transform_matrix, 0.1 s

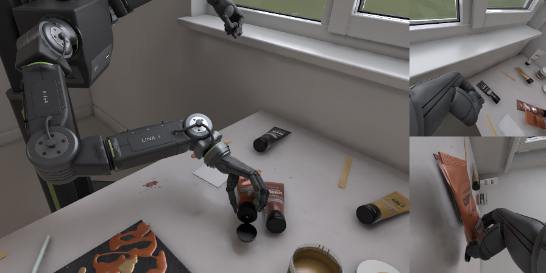R 573 -469 55, 13 -69 -71, 97 -5 22, 34, tips 13 15 105, 18 62 105, 3 63 105, -11 60 102, -23 59 91. L 546 -35 306, 5 -73 -68, -79 -44 42, 0, tips 18 -37 68, 15 -39 104, 5 -36 63, -9 -34 55, -19 -33 50. Camera 496 -939 536, -3 84 -54, 100 4 1
right matrix: 0.187 0.974 0.127 0.573 0.724 -0.049 -0.688 -0.469 -0.664 0.221 -0.714 0.055; gripper: 0.034; thumb: 0.013 0.015 0.105; index: 0.018 0.062 0.105; middle: 0.003 0.063 0.105; ring: -0.011 0.060 0.102; little: -0.023 0.059 0.091
left matrix: 0.606 -0.794 0.046 0.546 -0.520 -0.439 -0.732 -0.035 0.602 0.420 -0.679 0.306; gripper: 0.000; thumb: 0.018 -0.037 0.068; index: 0.015 -0.039 0.104; middle: 0.005 -0.036 0.063; ring: -0.009 -0.034 0.055; little: -0.019 -0.033 0.050

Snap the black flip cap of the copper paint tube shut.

right matrix: 0.243 0.930 0.274 0.568 0.892 -0.104 -0.439 -0.454 -0.380 0.351 -0.856 0.098; gripper: 0.020; thumb: 0.013 0.043 0.097; index: 0.017 0.048 0.102; middle: 0.003 0.054 0.103; ring: -0.011 0.056 0.102
left matrix: 0.601 -0.798 0.052 0.545 -0.511 -0.433 -0.743 -0.074 0.615 0.420 -0.667 0.287; index: 0.015 -0.040 0.104; little: -0.018 -0.033 0.051
